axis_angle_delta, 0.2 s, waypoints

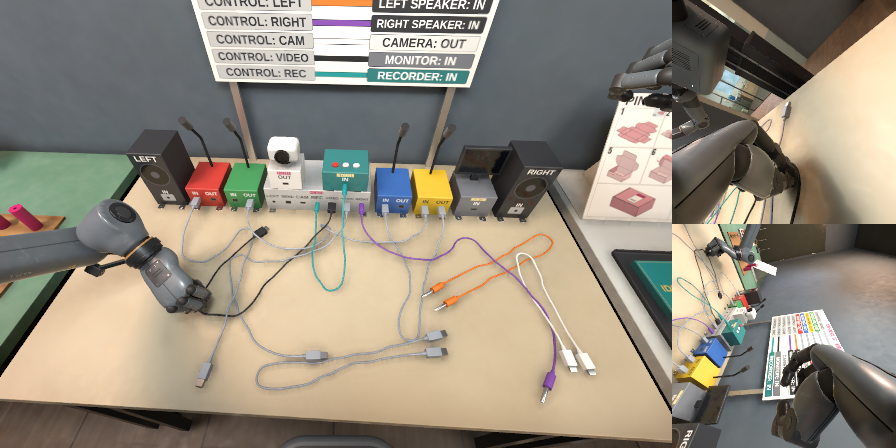R 527 -409 393, 72 -4 -69, 31 91 26, 8, tips 17 29 107, 25 64 108, 6 44 75, -13 41 66. L 402 275 17, 14 -36 -92, 80 59 -11, 0, tips 15 -39 124, 23 -47 124, 6 -44 66, -13 -41 59. Base. Head 0 50. Camera 127 -1 601, 64 0 -77, 0 -100 0

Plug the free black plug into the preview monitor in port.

right position: 0.0 0.1 0.0; rotation: -0.93 0.25 -0.28 0.1; gripper: 0.9; thumb: 0.0 0.0 0.0; index: 0.0 0.0 0.1; middle: 0.0 0.0 0.0; ring: 0.0 0.0 -0.1
left position: -1.9 1.2 -0.4; rotation: 0.39 0.91 -0.14 0.3; thumb: 0.3 -1.2 -0.4; index: -0.1 0.7 -0.3; middle: 0.0 0.0 -0.2; ring: 0.0 0.0 -0.1
base: 0.0 0.0 0.0
